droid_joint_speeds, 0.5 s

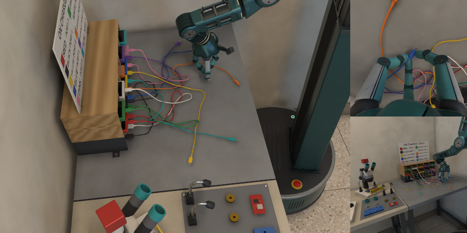R joints -17 8 68 -14 -112 -28, 337 64 38, -2 6 -100, 74 68 3, 10, tips 0 -10 152, 22 13 153, -3 2 150. Torso joints 824. Base. Camera 245 1081 1058, 13 -61 -78, -99 -14 -6

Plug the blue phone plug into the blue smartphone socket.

[0.00, 0.00, 0.00, 0.00, 0.00, 0.00, 0.94, 0.000, -0.008, 0.006, -0.006, -0.003, -0.001, -0.016, 0.009, 0.010, 0.000, 0.000, 0.000, 0.000]
